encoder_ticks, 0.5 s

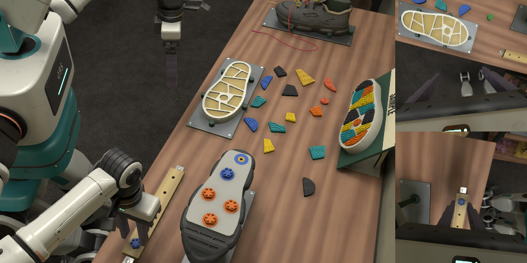R joints 115 77 -106 128 -81 93 -17, 340 -323 59, 0 0 -100, -92 39 0, 37. L joints 119 35 -94 100 -64 98 -114, 418 137 185, 0 0 -100, 0 -100 0, 128. Torso joints 241. Base. Camera 463 -767 897, 2 68 -74, 100 -1 2
3354,2927,841,3500,1127,3108,1851,37,3405,2443,974,3188,1319,3161,755,128,241,0,0,2048

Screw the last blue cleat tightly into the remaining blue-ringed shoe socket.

3313,2930,822,3511,1083,3067,1858,37,3405,2443,974,3188,1319,3161,755,128,242,0,0,2048
